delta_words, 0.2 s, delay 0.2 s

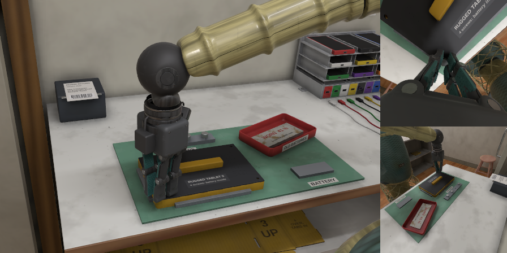R -33 464 625, 0 100 -1, 68 0 -73, 13. Camera 513, 2 47 88, 100 -5 0

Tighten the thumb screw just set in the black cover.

R down 1 cw 2 open 11
